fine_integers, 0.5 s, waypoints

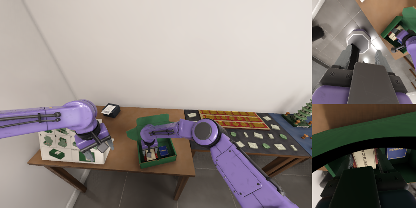R 525 16 39, 0 0 -100, 17 -98 0, 67. L 380 201 332, 0 0 -100, 56 -83 0, 68. Base. Camera 136 -4 766, 78 -4 -63, -5 -100 0
52457,1590,3908,31265,2718,-60,6746,38024,20123,33168,-30029,-9120,7,6771,0,0,0

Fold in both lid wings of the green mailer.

52398,1514,8400,31272,2706,-47,6746,40890,19500,34269,-31037,-6235,-522,6433,-8,0,-1
